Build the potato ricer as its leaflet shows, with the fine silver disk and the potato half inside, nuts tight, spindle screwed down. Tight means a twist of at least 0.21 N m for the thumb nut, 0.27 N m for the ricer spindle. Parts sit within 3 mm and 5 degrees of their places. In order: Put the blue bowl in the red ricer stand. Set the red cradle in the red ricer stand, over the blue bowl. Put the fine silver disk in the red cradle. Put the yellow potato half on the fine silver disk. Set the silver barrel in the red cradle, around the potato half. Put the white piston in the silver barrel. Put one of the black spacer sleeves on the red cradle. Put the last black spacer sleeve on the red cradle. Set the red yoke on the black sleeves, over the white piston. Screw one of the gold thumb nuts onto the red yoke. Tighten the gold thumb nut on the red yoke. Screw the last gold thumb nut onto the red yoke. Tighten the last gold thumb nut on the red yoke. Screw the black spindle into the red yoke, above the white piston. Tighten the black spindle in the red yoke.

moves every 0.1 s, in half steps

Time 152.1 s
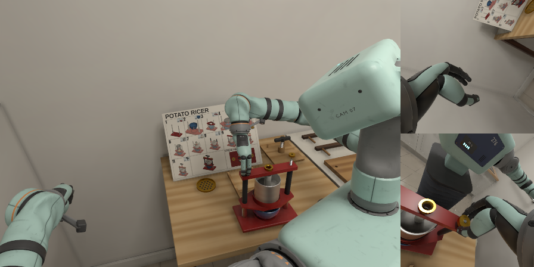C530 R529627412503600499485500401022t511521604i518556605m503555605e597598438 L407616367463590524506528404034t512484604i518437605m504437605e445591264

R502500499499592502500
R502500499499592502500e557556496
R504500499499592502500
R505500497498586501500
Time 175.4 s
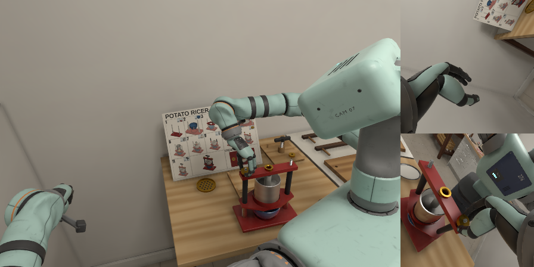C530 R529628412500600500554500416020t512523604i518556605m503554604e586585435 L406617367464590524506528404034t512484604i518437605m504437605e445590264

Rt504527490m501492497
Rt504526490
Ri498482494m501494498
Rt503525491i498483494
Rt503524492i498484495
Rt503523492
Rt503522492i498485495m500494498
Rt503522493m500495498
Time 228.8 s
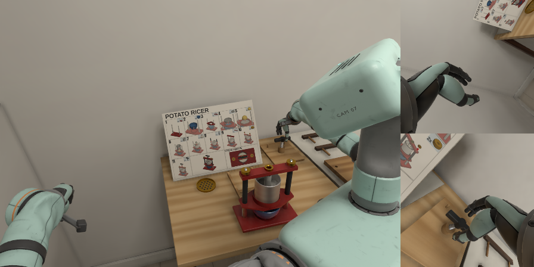C530 R587659510500600500477500597051t513507605i518572606m504570606e632630427 L407616367463590524506528404034t512484604i518437605m504437605e445590264

R502516501t500504500m500494500
R501512498t500504500i500496500m500494500
R501506498t500504500i500496500m500494500
Rt500504500i500495500m500494500
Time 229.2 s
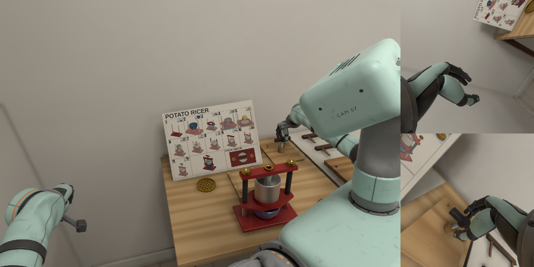C530 R587663511500600500477500597041t513512605i518568606m504563606e631631426 L407616367463590524506528404034t512484604i518437605m504437605e445590264

Rt500504500i500495500m500494500
Rt500504500i500494500m500494500
Rt500505500i500494500m500494500
Rt500505500i500493500m500494500
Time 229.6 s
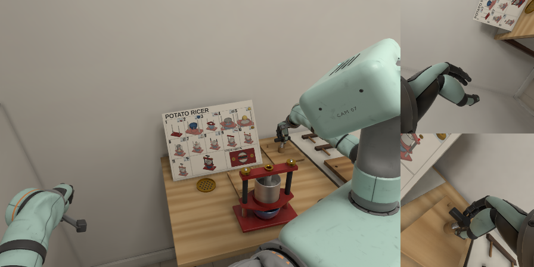C530 R587663511500600500477500597029t513516605i518561606m504556606e631631426 L407616367463590524506528404034t512484604i518437605m504437605e445590264

Rt500505500i500493500m500494500
Rt500505500i500493500m500494500
Rt500505499i500493499m500493499
Rt500501500i500493500m500498499
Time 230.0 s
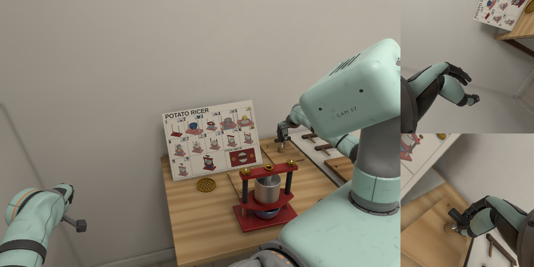C530 R587663511500600500477500597018t513521605i518552606m504550607e631631426 L407616367463590524506528404034t512484604i518437605m504437605e445590264

Ri500494500
Rt500505499i500498499m500496498
Rt501512497i499496497m500494498
R501494498t501515496i499495497
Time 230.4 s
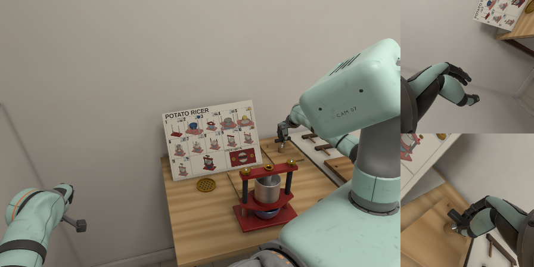C530 R587663511500600500477500597016t513521605i518550605m503549606e631631426 L407616367463590524506528404034t512484604i518437605m504437605e445590264

R501486498i499494498
R502476499i500493498m500494498
R502466499
R501460498
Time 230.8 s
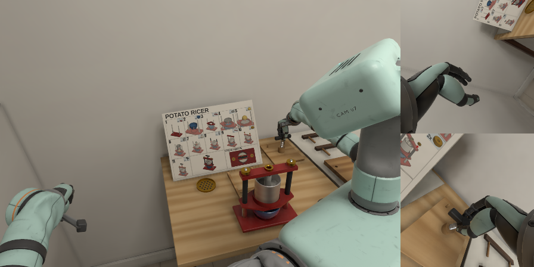C530 R587659511500600500477500597015t513522604i518550605m503549606e632629427 L407616367463590524506528404034t512484604i518437605m504437605e445590264

R501458498t500514496i499492497m501493497
R501468498t501516496i499491497
Rt501517495i499490496m501492496
hold
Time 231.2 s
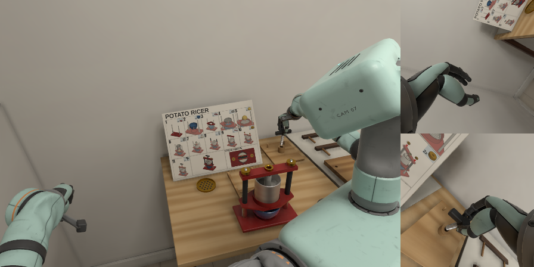C530 R587653511500600500477500597014t513522604i518550605m504549606e632627428 L407616367463590524506528404034t512484604i518437605m504437605e445590264

hold
R500472494500486500500
R498444487500472500500
R491426473500460500500
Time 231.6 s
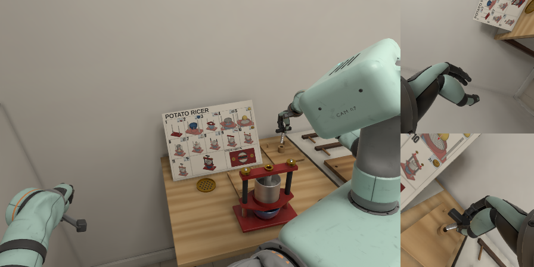C530 R586647510500600500467500594014t513522604i518550605m504549606e633625429 L407616367463590524506528404034t512484604i518437605m504437605e445590264

R482418453500450500500
R476420439498450499500
R472426430498452499500
R470434423498454499500
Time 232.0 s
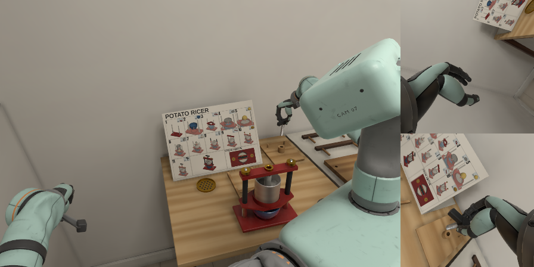C530 R581631497501600501435500576014t513522604i518550605m504549606e637620429 L407616367463590524506528404034t512484604i518437605m504437605e445590264

R468440418498458499500
R467446413498460499500
R465450411496460499500
R465454411496460499500
